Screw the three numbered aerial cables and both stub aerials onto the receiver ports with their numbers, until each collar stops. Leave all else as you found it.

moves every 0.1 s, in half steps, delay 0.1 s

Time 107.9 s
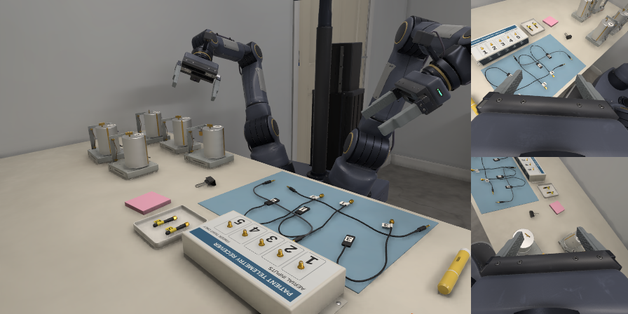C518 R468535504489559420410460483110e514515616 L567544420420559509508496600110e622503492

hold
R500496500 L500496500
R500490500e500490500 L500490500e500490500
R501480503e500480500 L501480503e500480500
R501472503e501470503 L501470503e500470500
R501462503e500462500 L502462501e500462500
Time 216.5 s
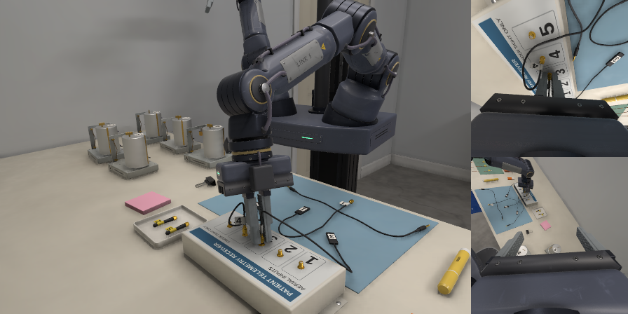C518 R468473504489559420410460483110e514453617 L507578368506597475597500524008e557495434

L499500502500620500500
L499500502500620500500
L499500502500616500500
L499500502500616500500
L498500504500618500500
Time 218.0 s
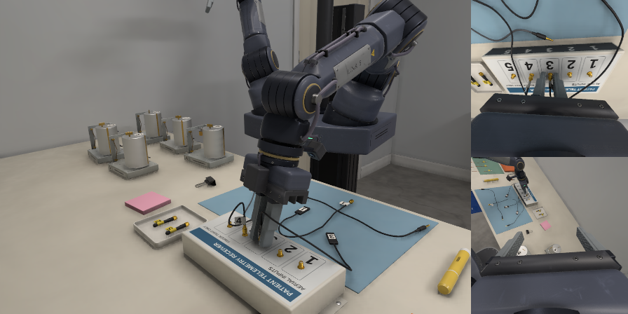C518 R468473504489559420410460483110e514453617 L506578368479597484561500421014e575496426

L502496501500378500500
L502498501498378499500e431512526
L504498502498386499493
L504498502500428500500
L501498503500472500500
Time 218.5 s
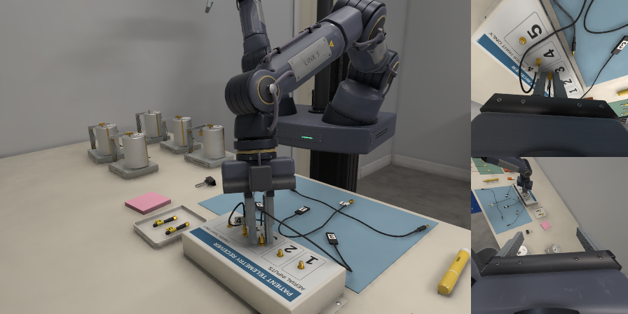C518 R468473504489559420410460483110e514453617 L507578368505597474599500517014e559495433

hold
hold
L502498501499502502497
hold
L502498501500500500500
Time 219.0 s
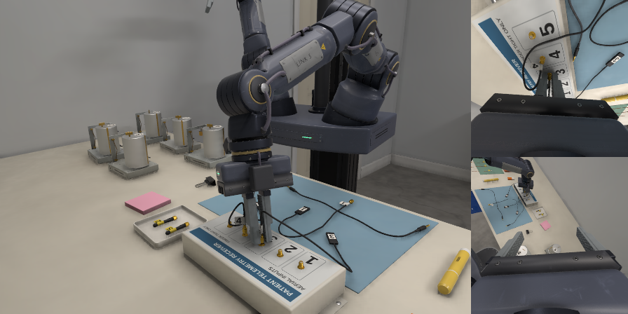C518 R468473504489559420410460483110e514453617 L507578368508597475596500529008e557496433

hold
hold
hold
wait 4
L502500501500550500500
L502500501500600500500
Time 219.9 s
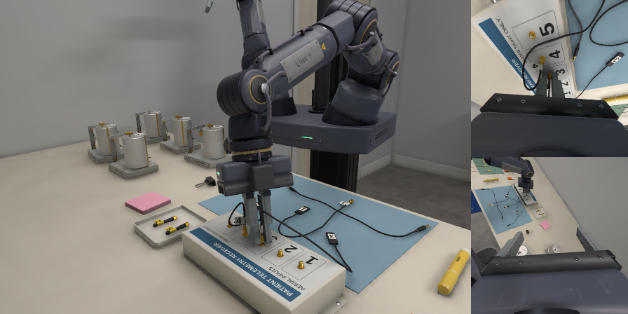C518 R468473504489559420410460483110e514453617 L507578368508597475596500529008e557496433

L502500501500620500500
L502500501500618500500e567506468
L499500502500620500500
L501500503500616500500
L499500502500616500500
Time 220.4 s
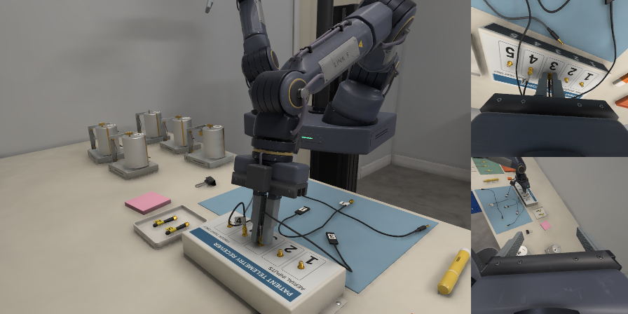C518 R468473504489559420410460483110e514453617 L507578368483596480575500434008e573494427

L501500503500612500506
L501500503500578500500
L501500503498540499500
L501500503498510499500
L502498501500492500500
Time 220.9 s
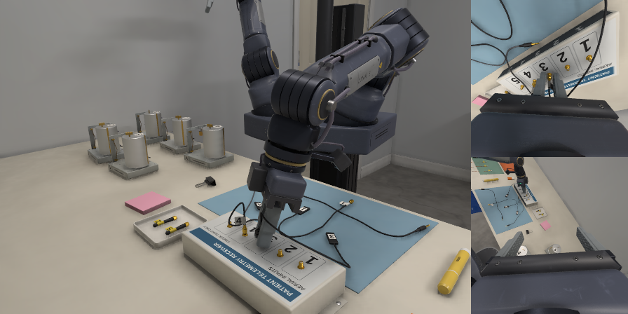C518 R468473504489559420410460483110e514453617 L507578368474597499505500400014e576504423

L500498500500456500500
L500498500500414500500e502460510
L502498501500390500500
L502498501500386500500
L502498501500384500500
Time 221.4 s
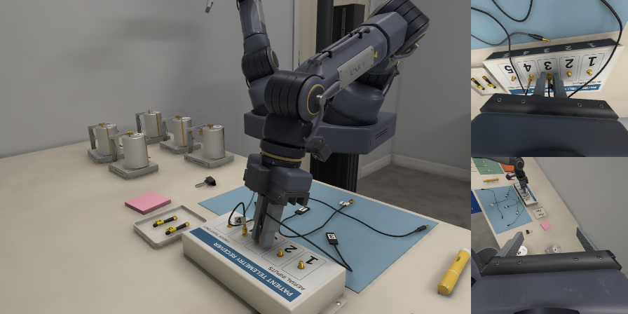C518 R468473504489559420410460483110e514453617 L507578368478597486556500417014e576496425

L502498501500382500500
L502496501498380499500e436506526
L502498501498380499493
L504498502500408500500
L501498503500458500500
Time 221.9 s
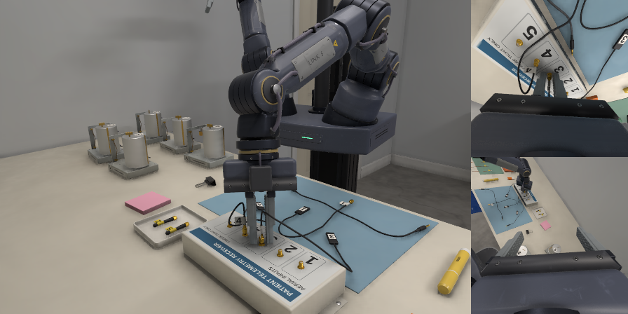C518 R468473504489559420410460483110e514453617 L507578368503597474599500511014e560494432

hold
L502498501
hold
hold
L502498501500500500497
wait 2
L502498501499540502500
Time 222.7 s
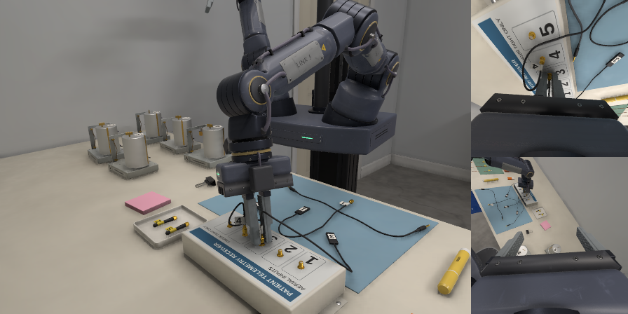C518 R468473504489559420410460483110e514453617 L507578368508597475596500529008e557497433

L502498501499580502500
L502498501500594500500
L502498501501596498500
L502498501500594500500
L502498501500594500500
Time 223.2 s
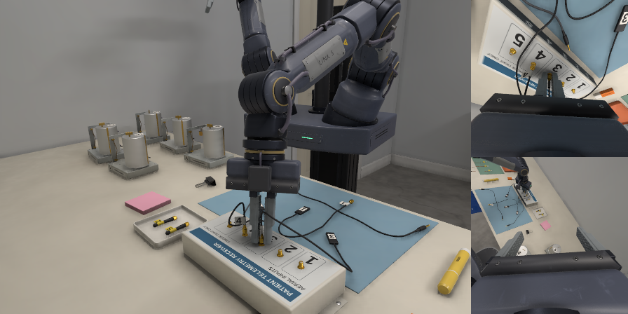C518 R468473504489559420410460483110e514453617 L507578368489597477591500458008e570492428

L499498502500596500500
L499498502498590499500
L501498503498556499500
L501498503500522500500
hold
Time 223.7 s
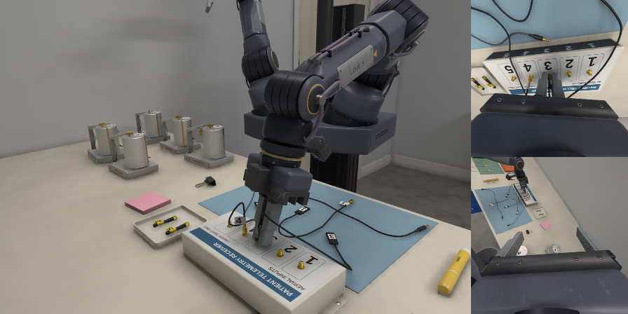C518 R468473503489559420410460483110e514453617 L507578368477597488545500411008e577497425

hold
L499498502500540500500
L501498503500574500500
L501498503499558502500
Le501516494
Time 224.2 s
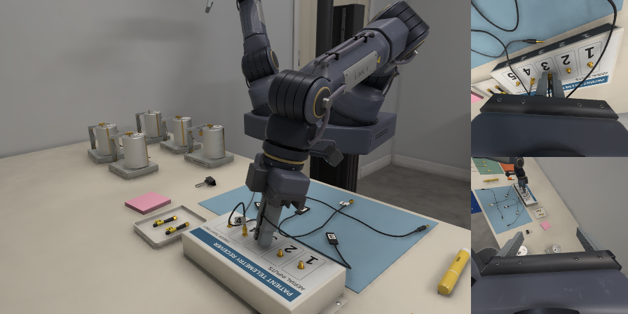C518 R468473504489559420410460483110e514453617 L507578368475597496518501402008e577502423

L501498503500504500500
hold
hold
L501498503500504500506
L501498503500506500500
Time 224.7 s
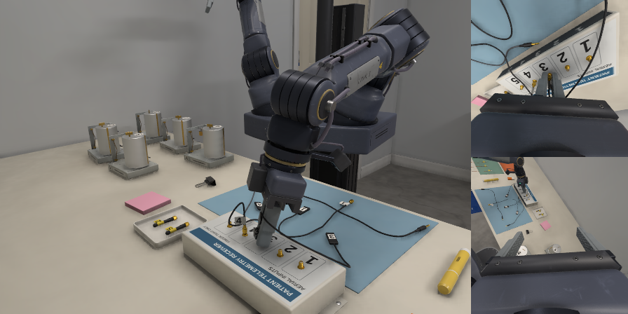C518 R468473504489559420410460483110e514453617 L507578368474597498508500400008e577504423

L501498503500500500500
L501498503500488500500
L499498502500448500500
L501496498498408499500
L502498501498390499500
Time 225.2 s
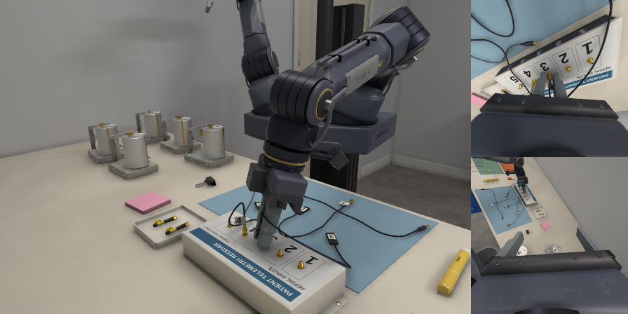C518 R468473504489559420410460483110e514453617 L507578368475597495522501402014e577502423

L502498501500384500500
L502498501500384500500e453476528
L503496499499380502500
L503498499500378500500
L502498501500382500493
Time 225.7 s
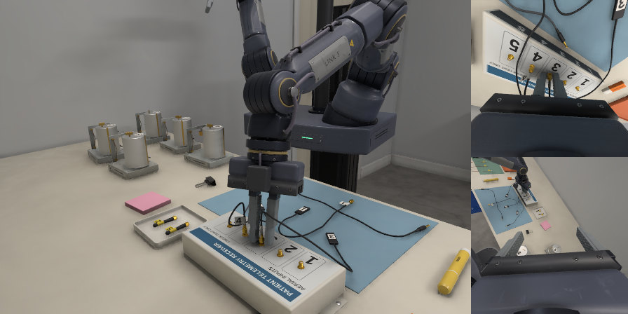C518 R468473504489559420410460483110e514453617 L507578368492597475596500470014e567492430

L501498503498420499500
L503498504498466499500
hold
L502498501
hold
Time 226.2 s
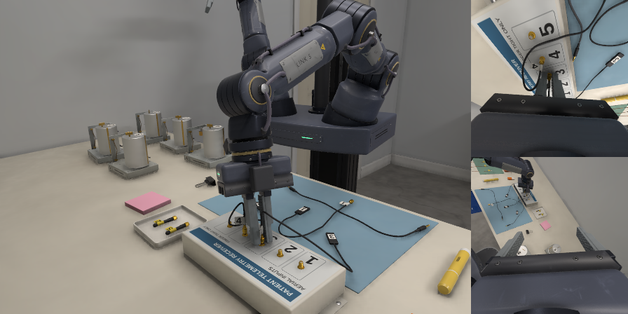C518 R468473504489559420410460483110e514453617 L507578368508596475596500529008e557496434

hold
L502498501500500500497
hold
hold
L502498501500540500500
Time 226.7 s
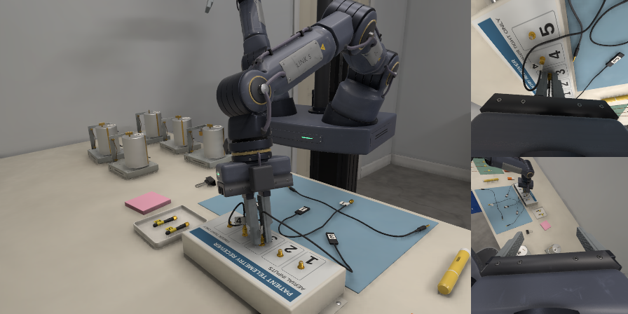C518 R468473504489559420410460483110e514453617 L507578368508597475596500529007e557496434

L502498501500580500500
L502498501500596500500e560480478
L502498501500596500500
L502498501500596500500
L502498501500596500500
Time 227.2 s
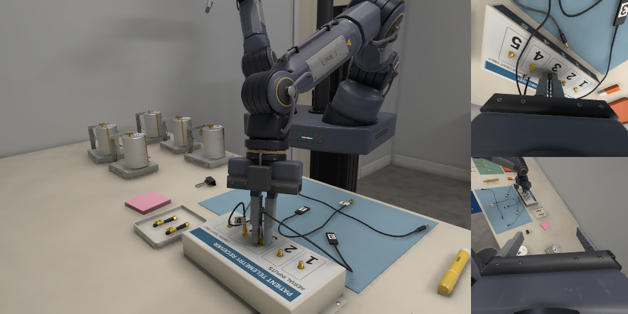C518 R468473504489559420410460483110e514453617 L507578368489596476591500459007e568492430

L501498503500596500506
L501498503501588498500
L500498500500558500500
L500498500
hold
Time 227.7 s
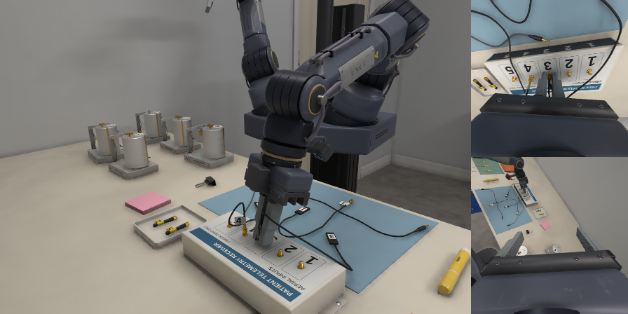C518 R468473504489559420410460483110e514453617 L507578368476597490543501410008e577498424

hold
hold
hold
L500498500498500499512
hold
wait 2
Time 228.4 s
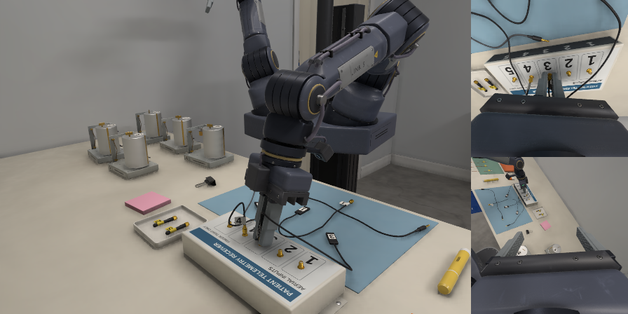C518 R468473504489559420410460483110e514453617 L507578368477597489543500410008e577498424

hold
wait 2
L501498503
L501492503
L503482504
L505464503
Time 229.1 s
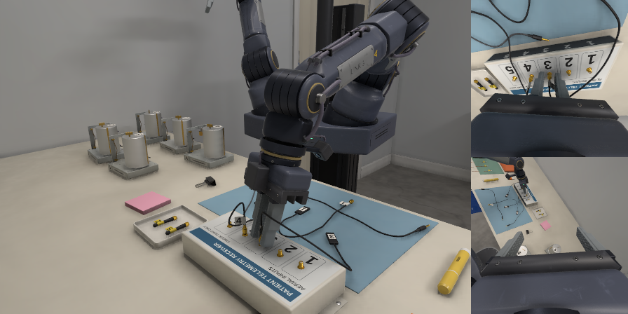C518 R468473504489559420410460483110e514453617 L507577368477597489543500410020e577497425

L509444504
L513430509503498499500
L519428516504496495500
L532438531509492487500e509464513
L549452551516484477500
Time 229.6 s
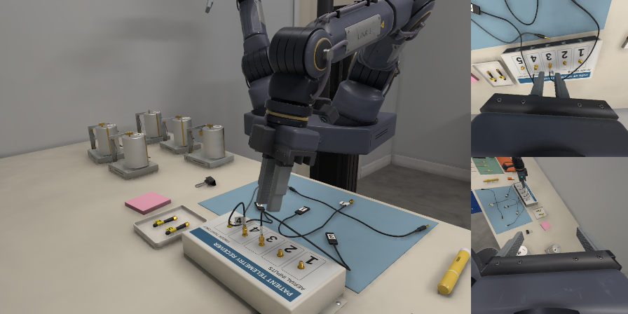C518 R468473504489559420410460483110e514453617 L510562371479597490545501411020e579489427

L565468568523476467500
L577478578529472459500
L580492582530474457500
L583502585531478455500
L582516583533484456500
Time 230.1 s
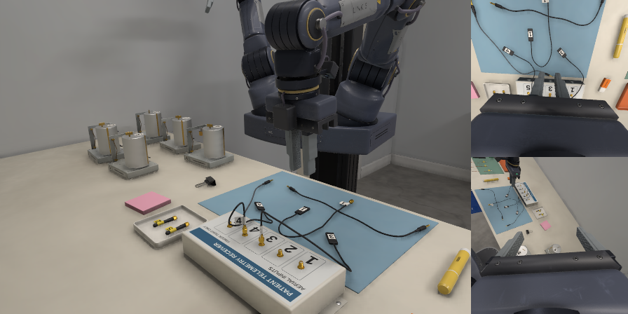C518 R468473504489559420410460483110e514453617 L531556391515598514565501424020e580479432

L580530582536490458500e495522488
L580542582538496459500e497532483
L581546580537500460500
L579548579537500460500
L575546575536500462500
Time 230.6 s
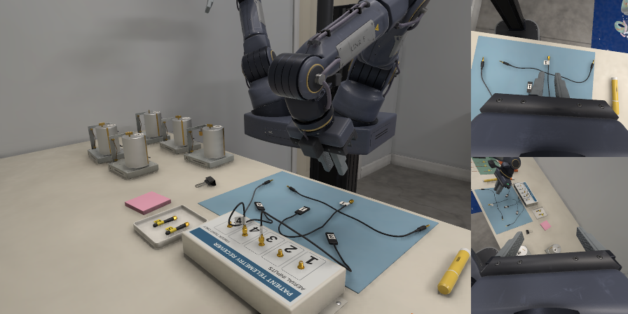C518 R468473504489559420410460483110e514453617 L549565410544579541568500427020e580484429

L564548565531500468500
L547548545522500477500
L529548528513500486500
L514548513505500494500
L505542504
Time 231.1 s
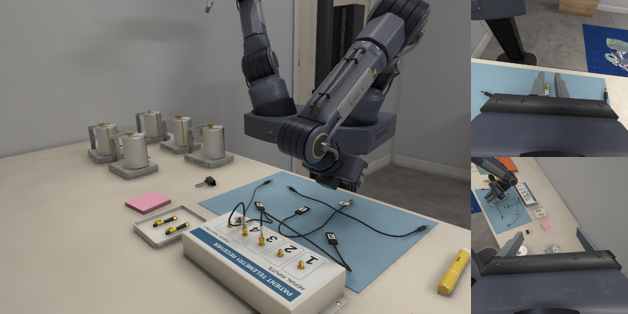C518 R468473504489559420410460483110e514453617 L562578422560558556568500427020e577494425

L502530501
L500516500
L500506500
hold
hold
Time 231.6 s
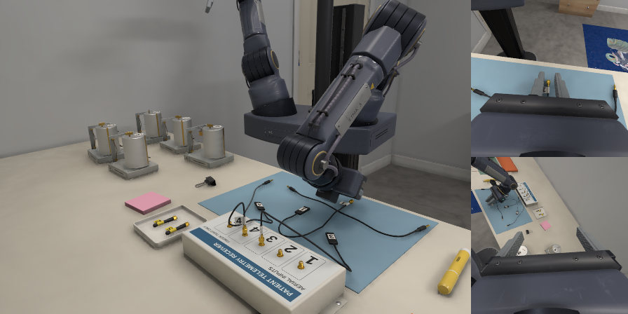C518 R468473504489559420410460483110e514453617 L562584422560557556568500427020e576499424

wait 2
L502504501512498512500
L502508501524498523500e532528485
L502510501524498523500
L502510501514498516500
L501510503507498508500
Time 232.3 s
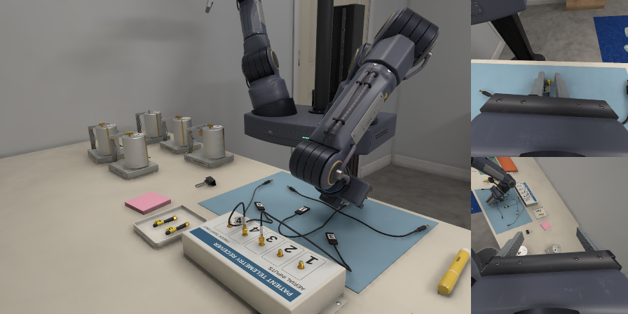C518 R468473504489559420410460483110e514453617 L562585422551556565568520429020e581504422

L502508501504498502488
L500504500
hold
hold
L501502503498500499497
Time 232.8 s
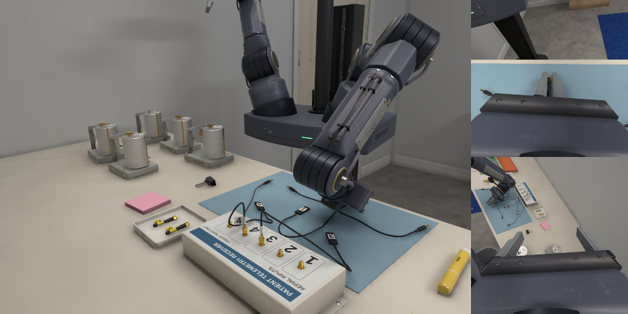C518 R468473504489559420410460483110e514453617 L562587422550555567568523430008e581506421

L501504503493500496500
L501506503487500489500
L501506503478500480500
L501508503474502476500
L501508503481500484500
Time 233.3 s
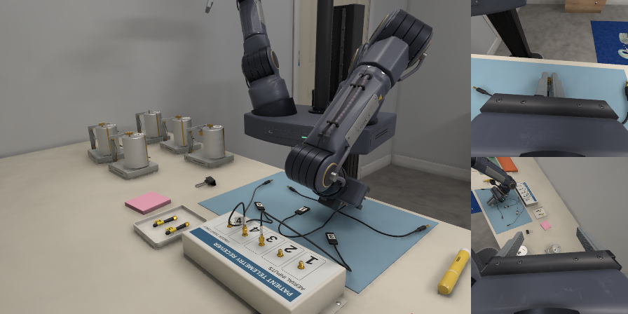C518 R468473504489559420410460483110e514453616 L562587422556557561569508428008e578504422

L503508499490500493505
L504506500
L504506500497500501500
hold
hold
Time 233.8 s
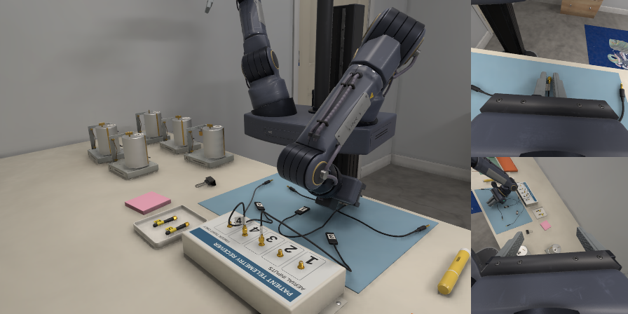C518 R468473504489559420410460483110e514453616 L561587422559557558570500428013e575503423

hold
L504502500497500501487
hold
hold
hold
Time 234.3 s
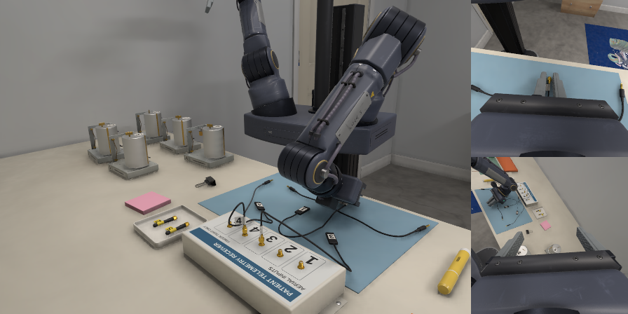C518 R468473504489559420410460483110e514453616 L561587422559558557570500428012e576503423

L504502500500500500500
hold
hold
hold
L503496499493502505500
L501486498488502512500
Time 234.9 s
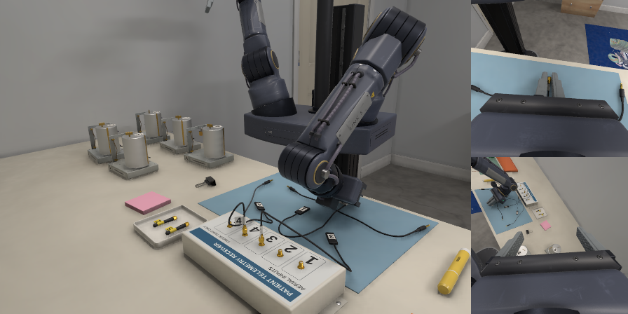C518 R468473504489559420410460483110e514453617 L562587422558557557570501428008e576503423

L496472494479502521500
L493462488472504529500
L486462475469506536500
L478468463470508539500
L470478447472510540500
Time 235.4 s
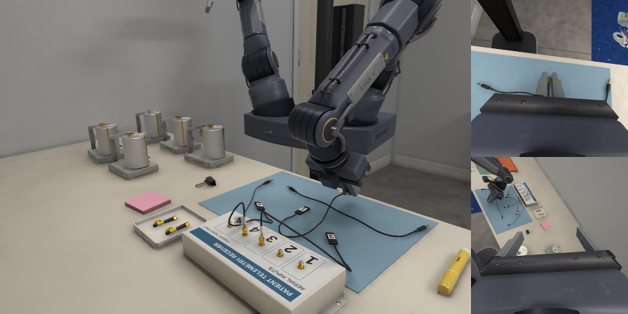C518 R468473504489559420410460483110e514453617 L560581419546579542567500426008e585486427

L464486438473510540500e541472511
L462490432474510539500e539484506
L462490432473512538500
L460490431472512540500
L460488431473512540500
